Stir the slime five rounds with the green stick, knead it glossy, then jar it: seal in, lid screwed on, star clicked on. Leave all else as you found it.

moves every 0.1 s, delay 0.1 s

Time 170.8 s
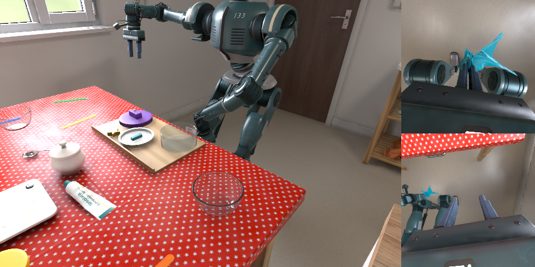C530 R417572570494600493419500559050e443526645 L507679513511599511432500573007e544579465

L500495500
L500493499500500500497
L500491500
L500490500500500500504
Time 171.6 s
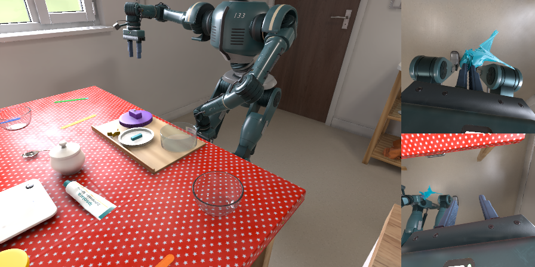C530 R417572570494600493419500559050e443526645 L507672513511599510432500573006e544575462

L500486500
L500484500
L500483500
L500483501501500499500
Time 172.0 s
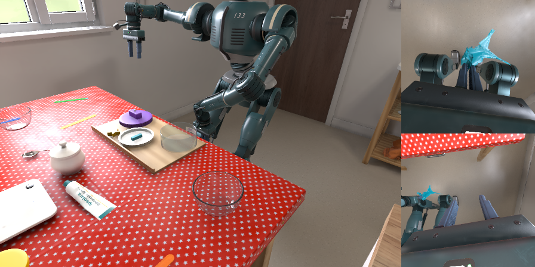C530 R417572570494600493419500559050e443526645 L507665513511599511432499573006e544572459

L500483500
L500484500
L500483500
L500483500
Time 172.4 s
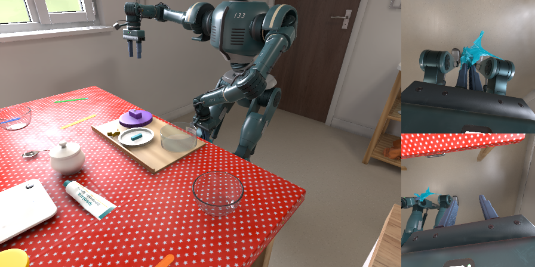C530 R417572570494600493419500559050e443526645 L507658513511599511432499573006e544568456

L500484500
L500486500
L500489501
L500494500
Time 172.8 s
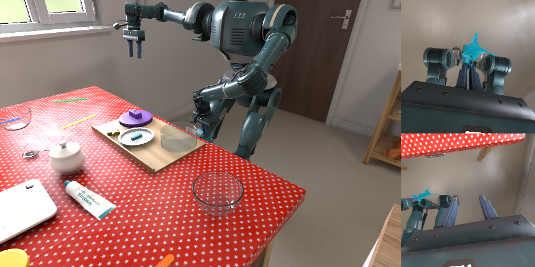C530 R417572570494600493419500559050e443526645 L507652513511599511432499573006e545565455

hold
hold
hold
hold
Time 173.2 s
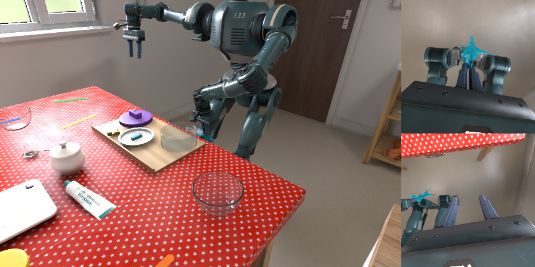C530 R417572570494600493419500559050e443526645 L507652513511599511432499573006e545565454

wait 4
L500499500500500500497
hold
L500500500
hold
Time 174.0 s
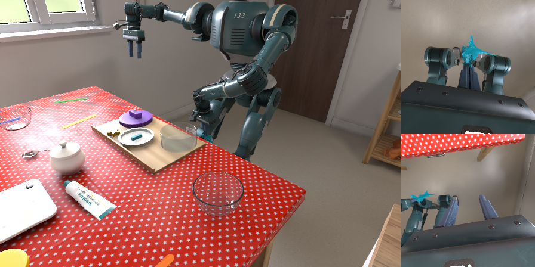C530 R417572570494600493419500559050e443526645 L507652513511599511432499573000e544565454

L500500500
L500496500
L500492500
L500489500
L500487500e497490497
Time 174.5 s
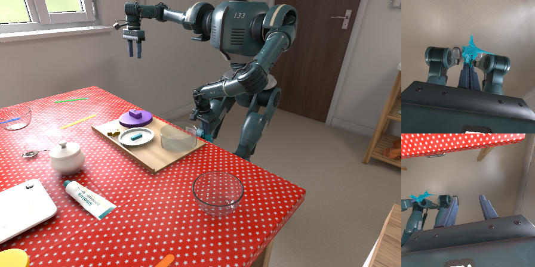C530 R417572570494600493419500559050e443526645 L507649513511599511432499573000e545564454

L500485500
L500485500
L500488500
L499490500
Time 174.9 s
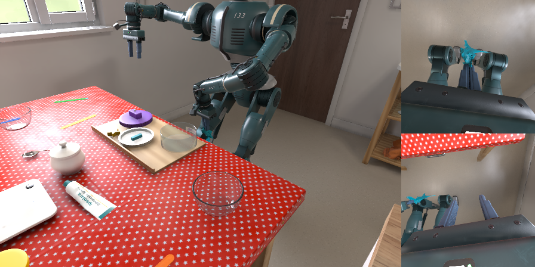C530 R417572570494600493419500559050e443526645 L507643513511599511432499573000e544560452

hold
L500498500
hold
hold
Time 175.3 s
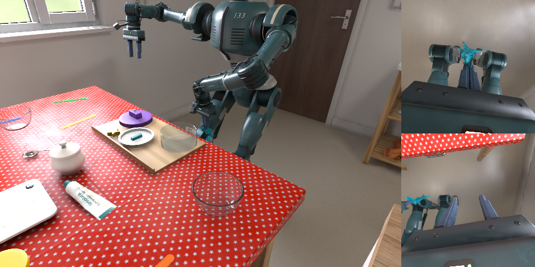C530 R417572570494600493419500559050e443526645 L507642513511599511432499573000e544559452

hold
L501494498500499500500
L501486497
L502474494499499501500
L502465492
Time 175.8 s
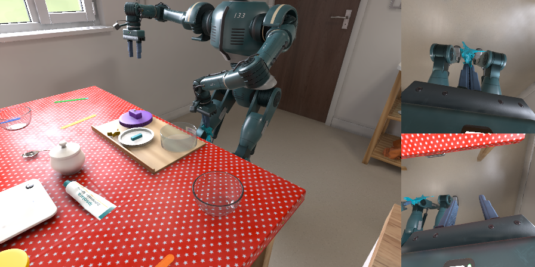C530 R417572570494600493419500559050e443526645 L507638512511599511431499573000e545556450

L503461491499499501500
L503461492
L503461491499499500500
L503461491
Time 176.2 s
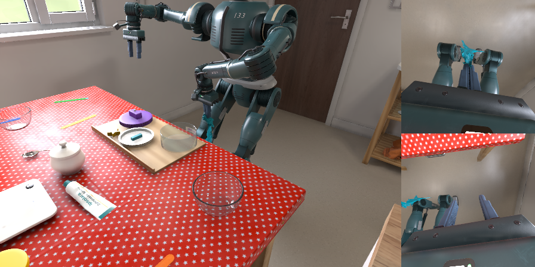C530 R417572570494600493419500559050e443526645 L509621508509599510430499572000e549546445

L503461491499500501500
L503461491499499501500
L503461491e509472494
Re500500500 L503461491499499500500e510473495
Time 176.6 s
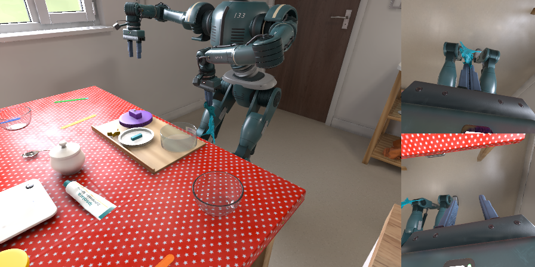C530 R417572570494600493419500559050e443526645 L510605504508599508429500571000e553535442

L503461491e513476494
L503461491499499501500
L503461491
L503461490499499501500
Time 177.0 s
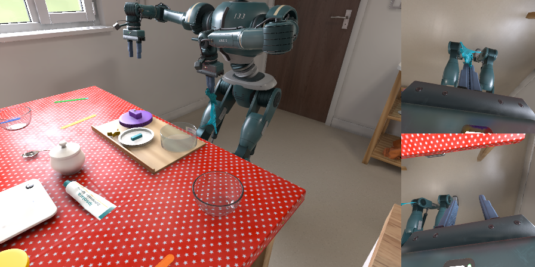C530 R417572570494600493419500559050e443526644 L511588500506600507429500570000e558525440

L502463488
L501464487499499500500
L499465485499499501500e513480500
L499466483499498501500
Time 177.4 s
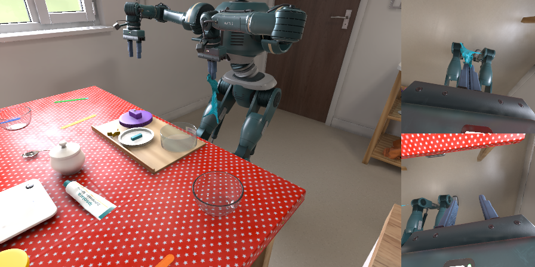C530 R417572570494600493419500559050e443526644 L512572495505600505428500569000e564517439

L498468481499498501500
L498469479499498501500
L496470477498498501500
L496471476498498501500
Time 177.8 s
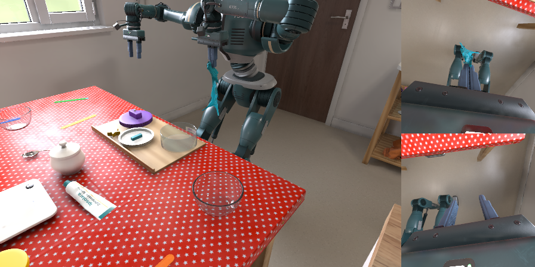C530 R417572570494600493419500559050e443526645 L512559487503600504426499567000e570512439

L495473475499498501500
L494475473499498501500e509490502
L492478472498498501500
L491479472498498501500
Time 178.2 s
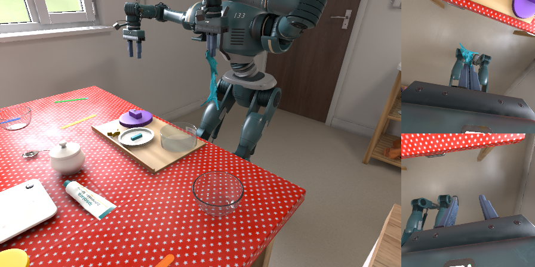C530 R417572570494600493419500559050e443526645 L510547476502600502424500565000e574509440

L490482473499498501500
L489485472499498501500e500490503
L487488472499498501500e499486505
L486490472499497501500e496490504
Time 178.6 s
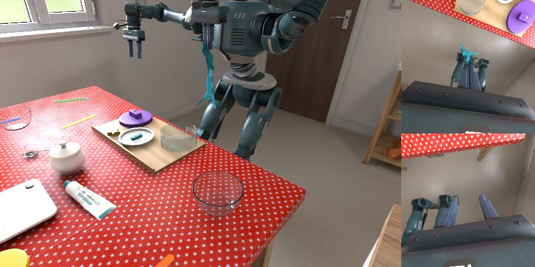C530 R417572570494600493419500559050e443526645 L505540464500600501422500563000e574505441

L485494472e491496503
L484496472499498500500
L482498472499498500500
L482499472499498500500
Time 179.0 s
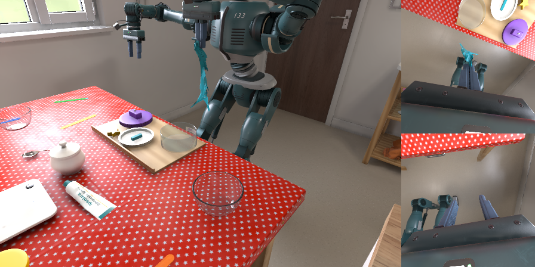C530 R417572570494600493419500559050e443526645 L499537452500600501420500560000e569504442

L482500471499498500500
L482500471
L481500471499498501500
L481500472499498501500e480498507
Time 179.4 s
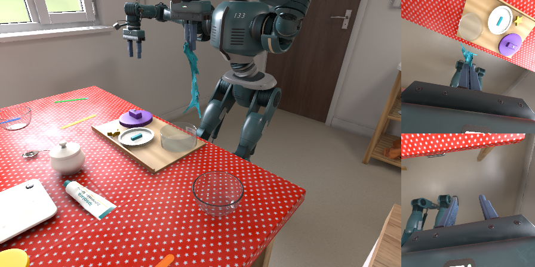C530 R417572570494600493419500559050e443526645 L491537440501600501419500558000e561505444

L481500472e478497509
L482499473499498500500
L486500479
L491500487
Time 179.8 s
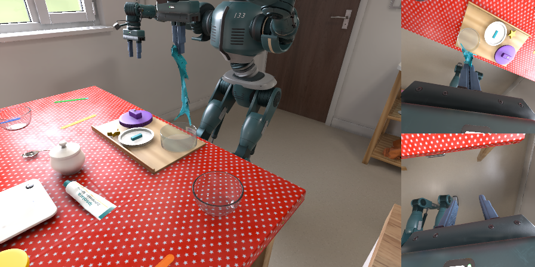C530 R417572570494600493419500559050e443526645 L483537429501600501417500556000e552505448

L496500494
hold
hold
hold
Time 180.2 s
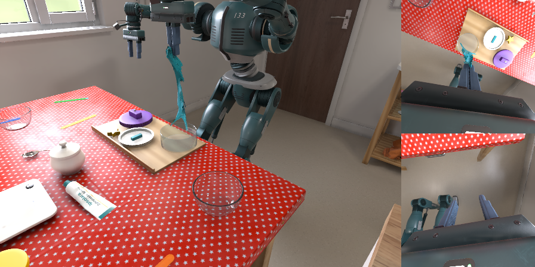C530 R417572570494600493419500559050e443526645 L482538427501600500417500556000e550505448

hold
hold
hold
hold
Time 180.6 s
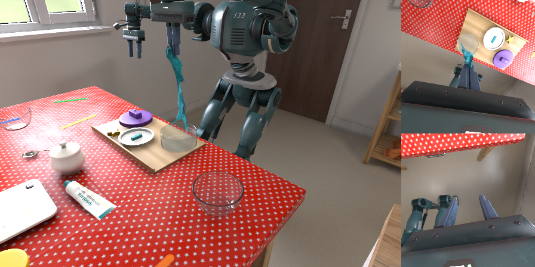C530 R417572570494600493419500559050e443526645 L482538427500600500417500556000e550505448

hold
hold
hold
hold
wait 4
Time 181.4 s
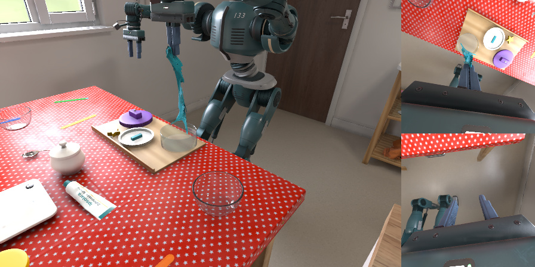C530 R417572570494600493419500559050e443526645 L482538427500600500417500556000e550505448

hold
hold
hold
hold
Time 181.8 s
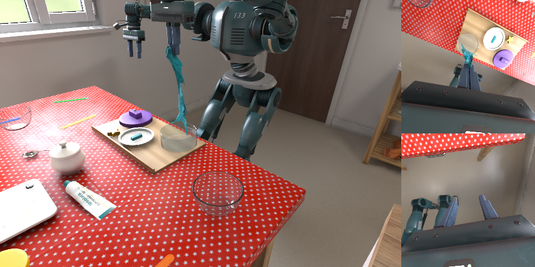C530 R417572570494600493419500559050e443526645 L482538427500600500417500556000e550505448

hold
hold
hold
hold
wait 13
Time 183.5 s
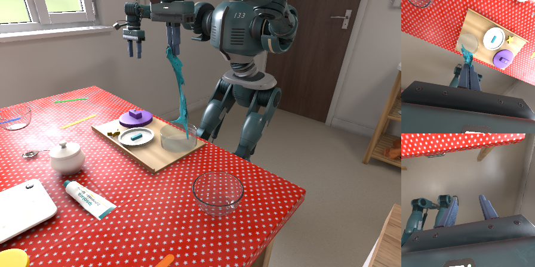C530 R417572570494600493419500559050e443526645 L482538427500600500417500556000e550505448

hold
hold
hold
hold
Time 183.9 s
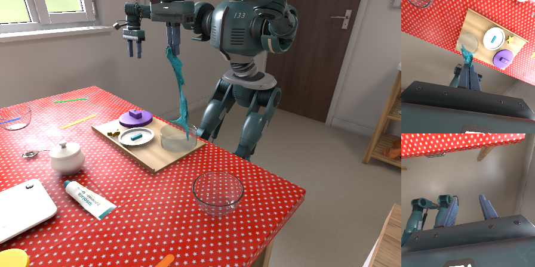C530 R417572570494600493419500559050e443526645 L482538427500600500417500556000e550505448

hold
hold
hold
hold
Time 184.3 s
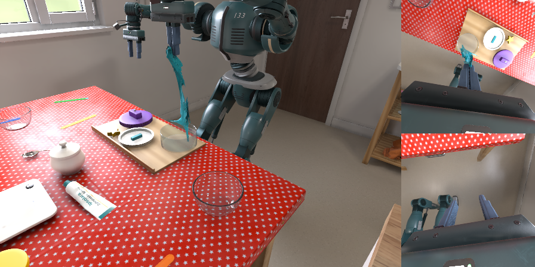C530 R417572570494600493419500559050e443526645 L482538427500600500417500556000e550505448

hold
hold
hold
hold
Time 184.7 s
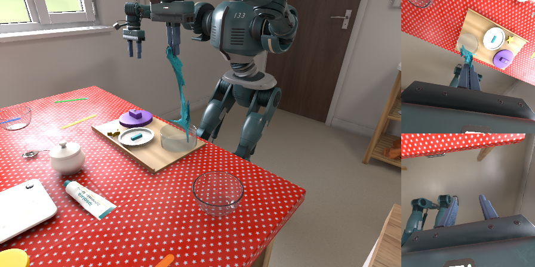C530 R417572570494600493419500559050e443526645 L482538427500600500417500556000e550505448

hold
hold
hold
hold
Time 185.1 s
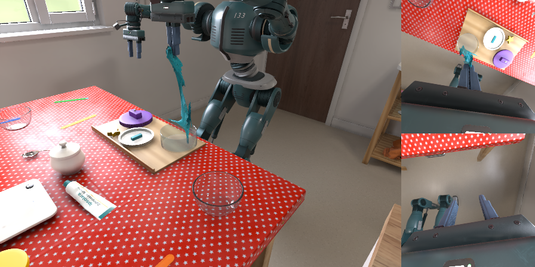C530 R417572570494600493419500559050e443526645 L482538427500600500417500556000e550505448

hold
hold
hold
hold
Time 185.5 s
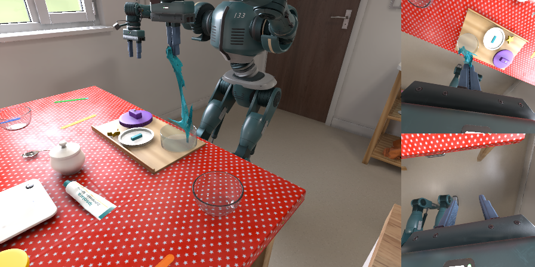C530 R417572570494600493419500559050e443526645 L482538427500600500417500556000e550505448

hold
hold
hold
hold
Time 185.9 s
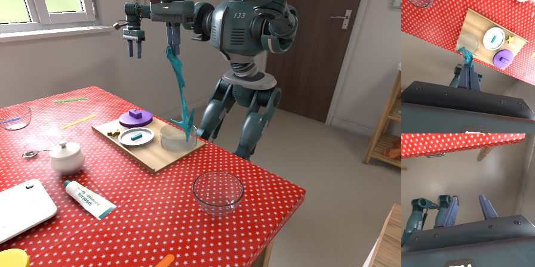C530 R417572570494600493419500559050e443526645 L482538427500600500417500556000e550505448

hold
hold
hold
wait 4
R505500487498495501497
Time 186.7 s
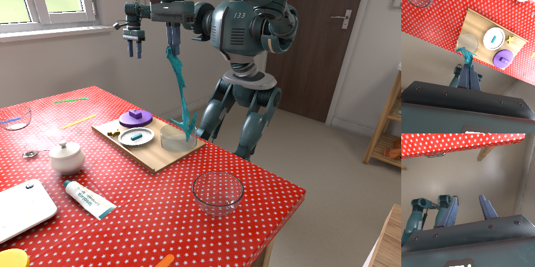C530 R417572570494600493419500559050e443526645 L482538427500600500417500556000e550505448

R511501472496490502496
R516501458495485503500 L500500499
R519501450494482504497
R521501446492480504500
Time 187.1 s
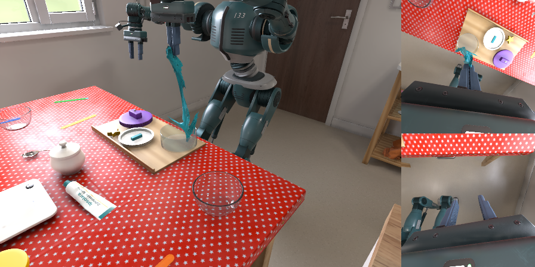C530 R422572557493599486411500545043e435533636 L482537427500600500417500556000e550505448

R522501445491480503497
R522501446491480502500
R522501446492480502497
R523501446492480501500
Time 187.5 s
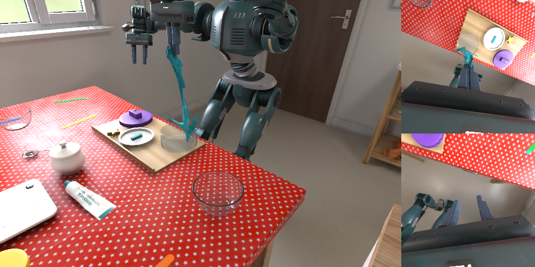C530 R431573534495596473402500517037e426543618 L482537427500600500417500556000e550505448

R523501446491480500497e489516456
R523501446491481500500
R523501447491481499497
R524501448491481499500
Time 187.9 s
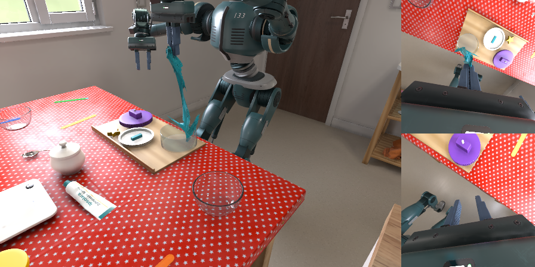C530 R441573511504592461401500489031e423550598 L482537427500600500417500556000e550505448

R523502449491481498500
R522503451492483498500
R520505454494485498500
R519507457494487498500
